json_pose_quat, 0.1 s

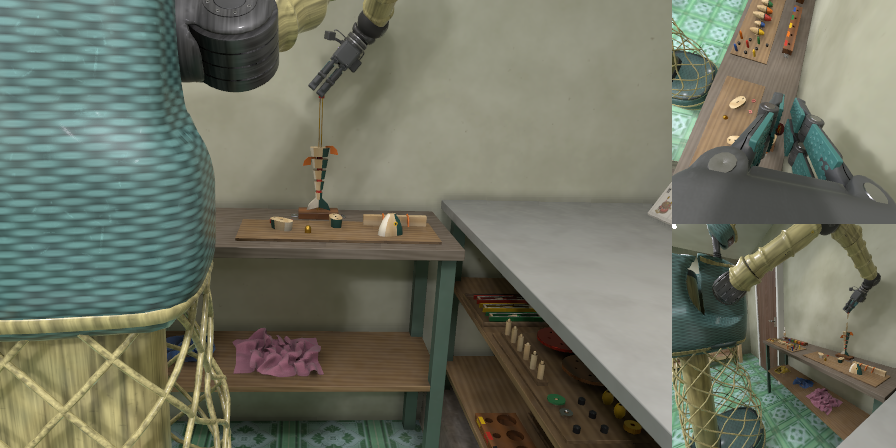R 856 -378 382, 1 63 -77, 100 -2 -1, 12. Base. Camera -826 -316 463, 96 -7 -28, -6 -100 3
{"arm": {"position": [0.856, -0.378, 0.382], "rotation": [0.237, -0.674, -0.658, -0.237], "gripper": 0.012}, "base": [0.000, 0.000, 0.000]}

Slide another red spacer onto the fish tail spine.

{"arm": {"position": [0.856, -0.378, 0.361], "gripper": 0.000}}
